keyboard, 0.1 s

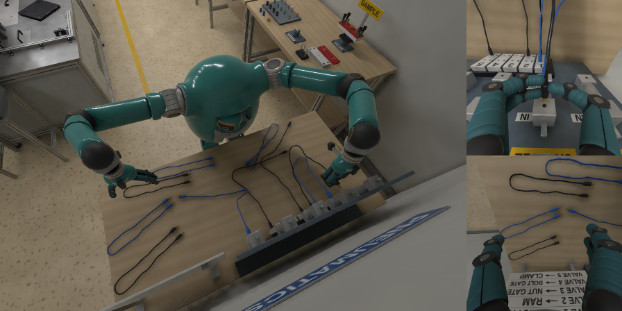R -337 719 252, 0 100 0, 92 0 40, 126, tips 0 -75 146, 12 74 147, -12 74 147. L 373 697 272, 6 99 -16, 93 0 38, 5, tips 0 14 130, 12 -8 130, -12 -11 131. Base. Camera 974, 2 88 47, 100 -2 0

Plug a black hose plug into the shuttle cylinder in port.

L> r1 s1 x5
